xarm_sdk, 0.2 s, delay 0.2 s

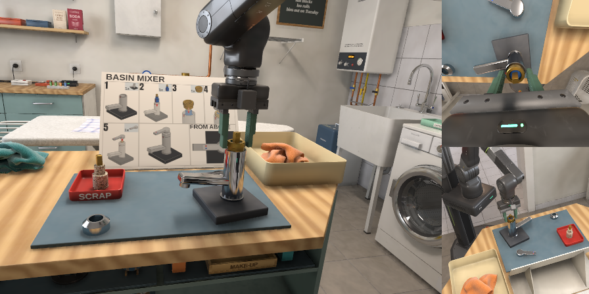R 518 -202 160, 0 0 -100, -57 -82 0, 47. Camera 199 318 330, 54 -79 -29, -81 -58 6
arm.set_servo_cartesian([517.7, -202.2, 159.6, 180.0, 0.1, -34.4])
arm.set_gripper_position(364)

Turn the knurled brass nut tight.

arm.set_servo_cartesian([517.5, -202.2, 159.1, 179.9, 0.2, -29.2])
arm.set_gripper_position(55)
